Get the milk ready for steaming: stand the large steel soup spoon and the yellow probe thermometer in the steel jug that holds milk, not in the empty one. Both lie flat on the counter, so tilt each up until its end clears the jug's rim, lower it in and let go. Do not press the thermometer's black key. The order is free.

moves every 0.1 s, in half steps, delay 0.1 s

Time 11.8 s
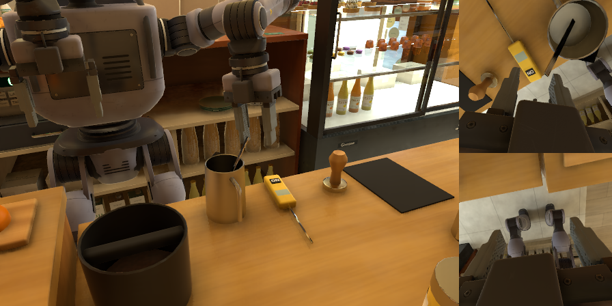C528 R429552387500600500406500465094e358507390 L513570397510599489411514544044e529509470

L520528510476474509500
L517528510478474510504
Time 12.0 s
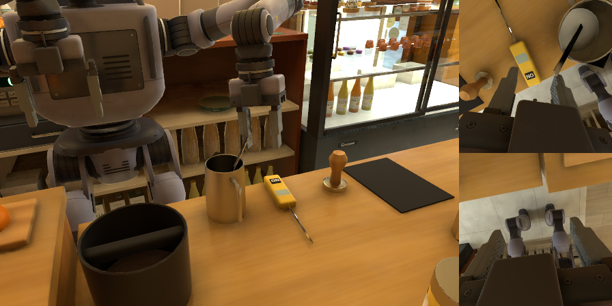C528 R429552387500600500406500465094e357507390 L515573398509598481407515533049e532511475

L517528510478474510500
L518530509479474508505
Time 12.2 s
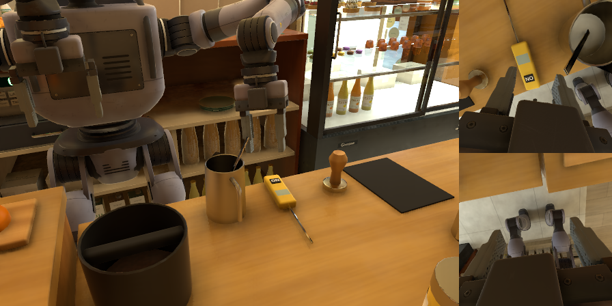C528 R429552387500600500406500465094e357507390 L517576399507596474403513523053e535514480

L518530509479474508500
L518532509478472510504
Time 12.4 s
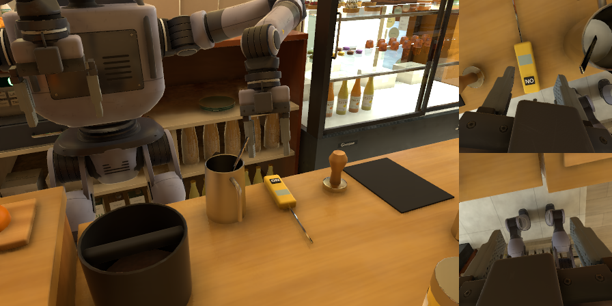C528 R429552387500600500406500465094e358507390 L519580400507594467401512512058e537517485

L518532509478472510500
L516532508478474510500
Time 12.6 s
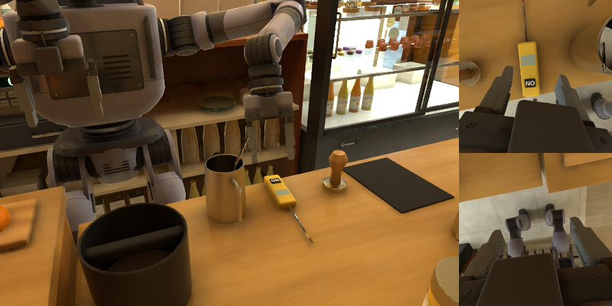C528 R429552387500600500406500465094e358507390 L521583401508591459400509500062e539520490

L515530507479476508500
L510526506481478507500e505516526
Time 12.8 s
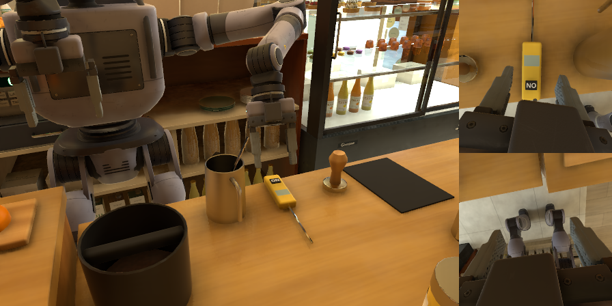C528 R429552387500600500406500465094e358507390 L523587402509588453401505490062e540523494

L505520503485484505500e502510515
L503514499489490503500
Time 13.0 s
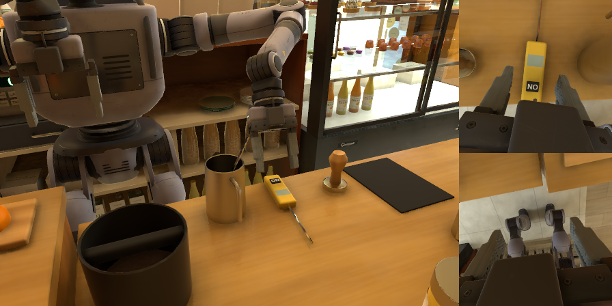C528 R429552387500600500406500465094e358507390 L524589403511585448402502482062e541525497

L500508500495494501500
L500502500499498502500
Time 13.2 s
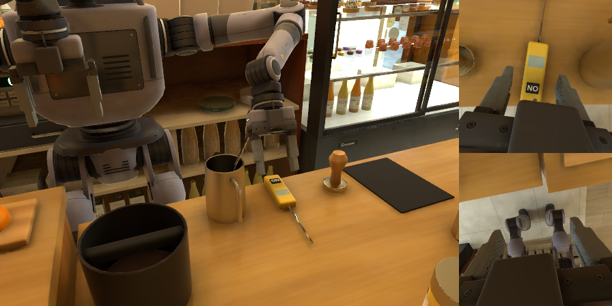C528 R429552387500600500406500465094e358507390 L524591403512583445402500479062e541526498

hold
hold
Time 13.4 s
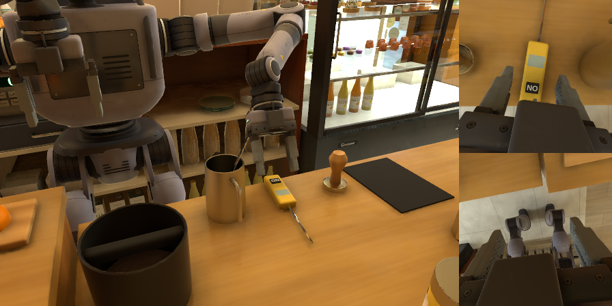C528 R429552387500600500406500465094e358507390 L524591403512583445402500478062e541526498

L501514498
L501530494500500500496e500516488
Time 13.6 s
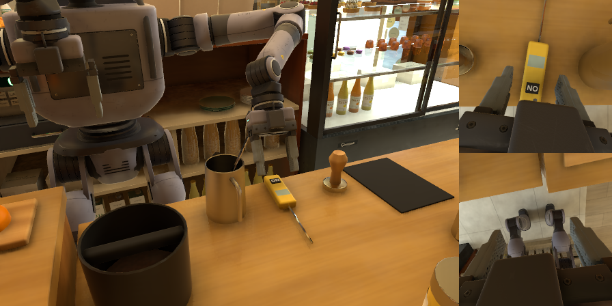C528 R429552387500600500406500465094e358507390 L524591403512583445402500478062e541526498

L502538492e501520487
L502536492501498498488
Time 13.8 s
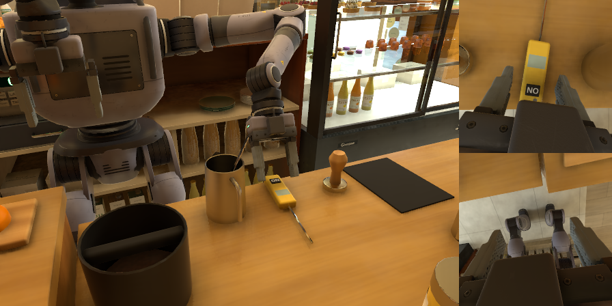C528 R429552387500600500406500465094e358507390 L524595402512583445402500478062e541528497

L501526494
L500516496
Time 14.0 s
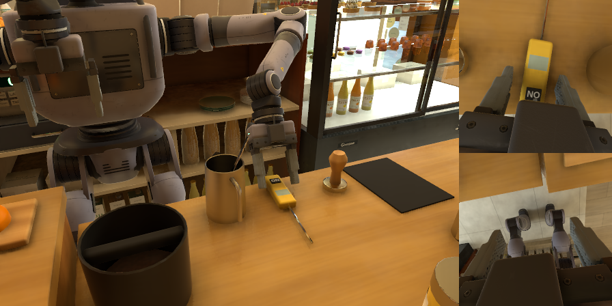C528 R429552387500600500406500465094e358506390 L525599401513583446403500478053e541529495

L501508498
hold
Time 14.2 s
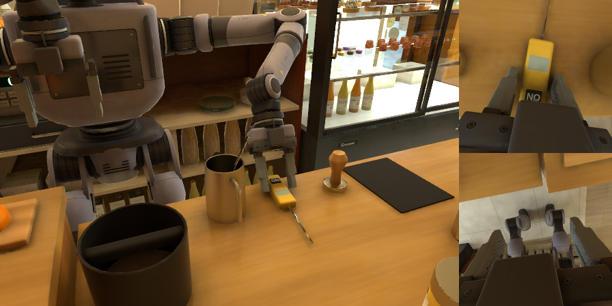C528 R429552387500600500406500465094e358507390 L525600401513583446403500477050e541530494

hold
L500498500500500500460
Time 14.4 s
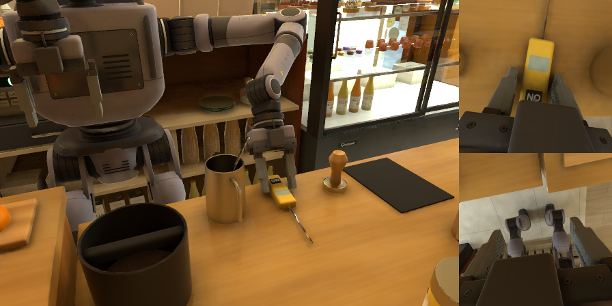C528 R429552387500600500406500465094e358507390 L525600401513583446403500477050e541530494

L500498500500500500460
L500500500500500500490
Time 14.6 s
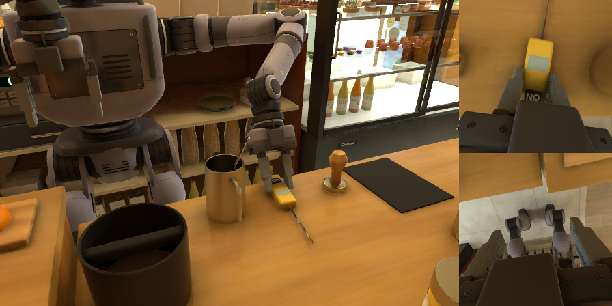C528 R429552387500600500406500465094e357507390 L525600401513583446403500477035e541530494

L500500500500500500490
L500500500500502500490
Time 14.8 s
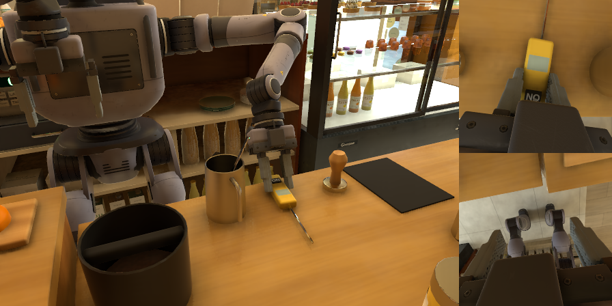C528 R429552387500600500406500465094e357507390 L525600401513583446403500477035e541530494

hold
hold
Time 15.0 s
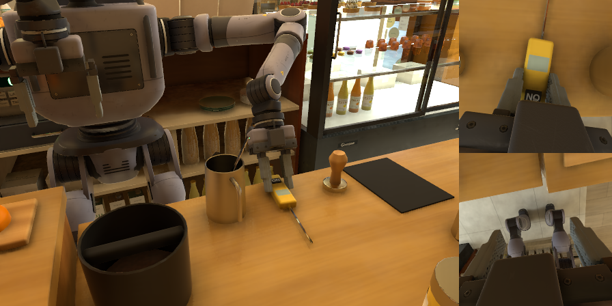C528 R429552387500600500406500465094e357507390 L525600401512583446402500478035e541530494

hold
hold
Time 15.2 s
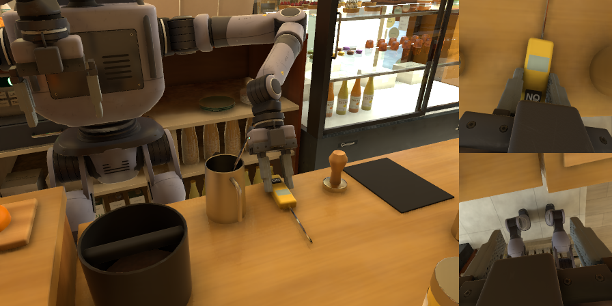C528 R429552387500600500406500465094e357507390 L525600401512583446402500478035e541530494

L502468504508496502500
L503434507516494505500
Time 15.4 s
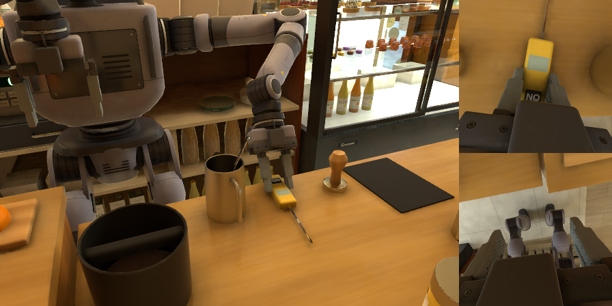C528 R429552387500600500406500465094e357507390 L525600401512584447402500478035e541530494

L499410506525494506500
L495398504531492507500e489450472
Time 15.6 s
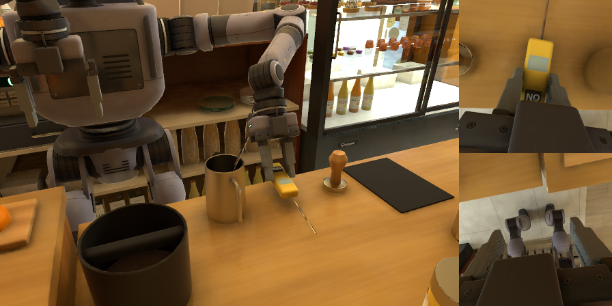C528 R429552387500600500406500465094e358507390 L525591402512587453403500475036e541527494

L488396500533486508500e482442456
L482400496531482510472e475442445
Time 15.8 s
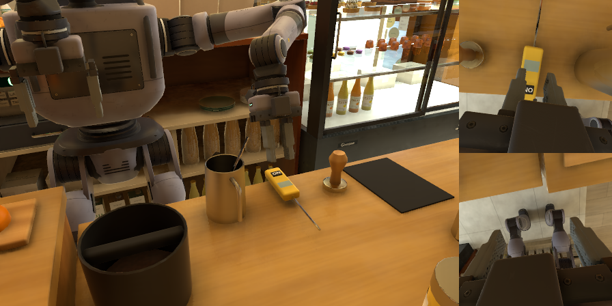C528 R429552387500600500406500465094e358507390 L525580402510593463404500472025e540522491

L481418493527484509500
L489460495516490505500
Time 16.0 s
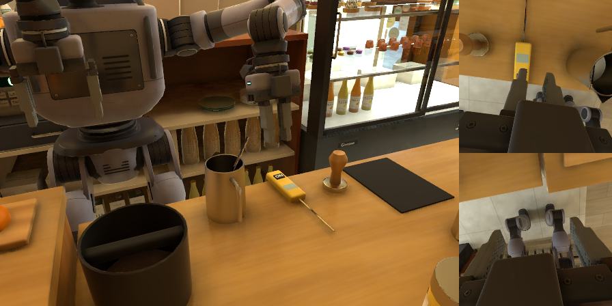C528 R429552387500600500406500465094e358507390 L522569401508596475406499466025e537516486

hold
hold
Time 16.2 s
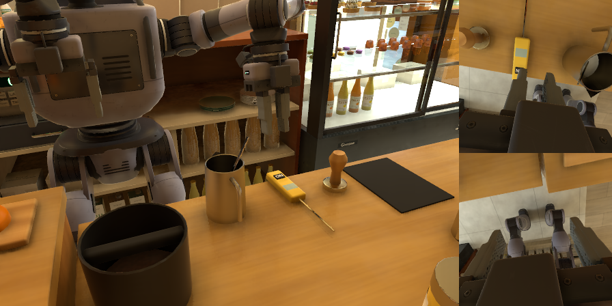C528 R429552387500600500406500465094e358507390 L521566401508598479407500463022e535513482

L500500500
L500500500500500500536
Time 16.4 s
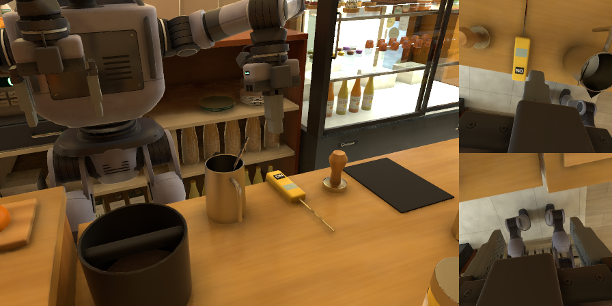C528 R429552387500600500406500465094e358507390 L521567401508598479407500463000e535513482

L504514505497500498500
L511536513490500497540
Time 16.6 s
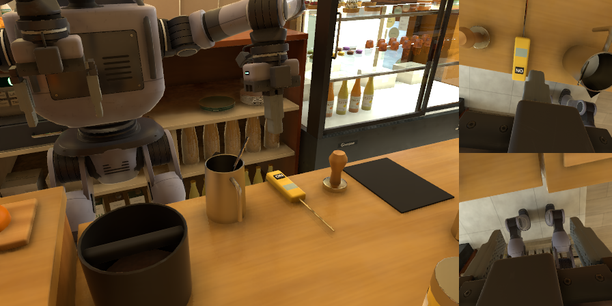C528 R429552387500600500406500465094e358507390 L521567401508597479407500463000e535513482

L518558520481498493540
L523568523472496488537
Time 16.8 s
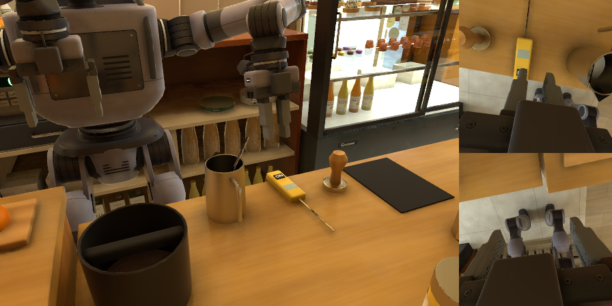C528 R429552387500600500406500465094e358507390 L523572403510596475407500463038e537515485

L521570522468496487500
L516564519468498487500
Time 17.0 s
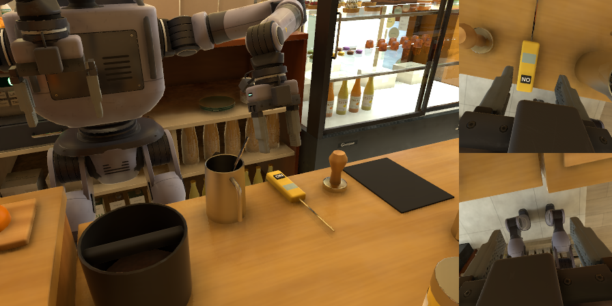C528 R429552387500600500406500465094e358507390 L526580405516592464408500461062e539520491

L511554513474498489500
L504542505481500493500
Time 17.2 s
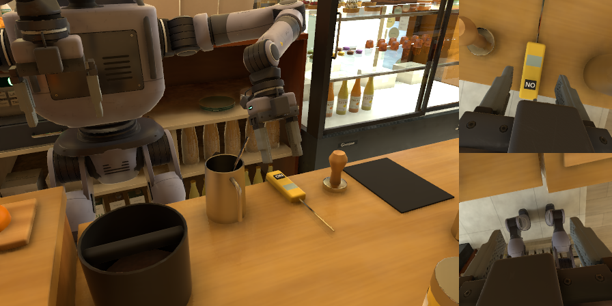C528 R429552387500600500406500465094e357507390 L527586407520587454408500460062e541525498

L502526501490500497500
hold
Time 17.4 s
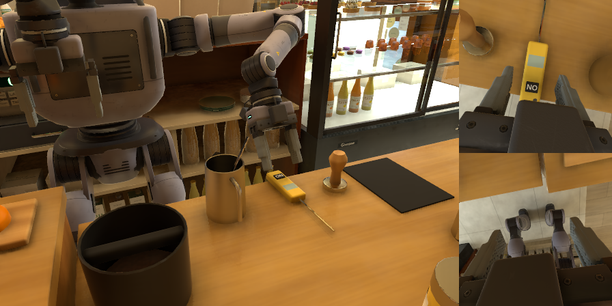C528 R429552387500600500406500465094e358507390 L527590408522583449408500460062e541528500

hold
L501502498
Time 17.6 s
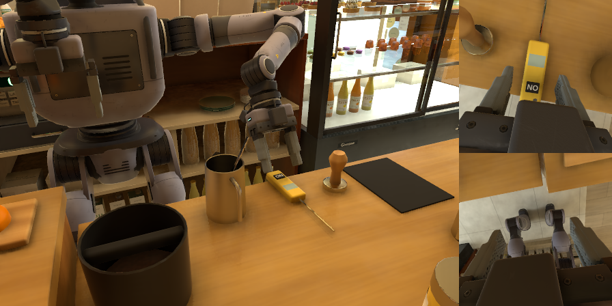C528 R429552387500600500406500465094e358507390 L528591408522583449408500460062e541528501

L502514497
L504526493500500500496e500498488
